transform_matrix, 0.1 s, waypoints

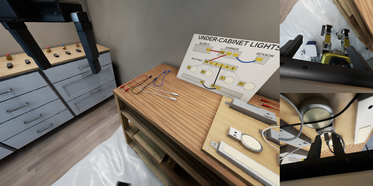R 266 -462 59, 40 40 -82, -71 71 0, 25. L 285 187 314, 0 0 -100, 0 -100 0, 110. Base. Head 8 41. Camera 124 12 398, 75 11 -66, 15 -99 0
right matrix: -0.584 -0.707 0.399 0.266 -0.583 0.707 0.401 -0.462 -0.565 0.002 -0.825 0.059; gripper: 0.025
left matrix: 1.000 0.002 0.002 0.285 0.002 -1.000 -0.001 0.187 0.002 0.001 -1.000 0.314; gripper: 0.110
base: 0.000 0.000 0.000
head: 0.148 0.717

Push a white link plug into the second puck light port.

right matrix: -0.581 -0.708 0.401 0.251 -0.582 0.706 0.404 -0.477 -0.569 0.001 -0.822 0.101; gripper: 0.026
left matrix: 1.000 0.002 0.001 0.285 0.002 -1.000 -0.001 0.188 0.001 0.001 -1.000 0.314
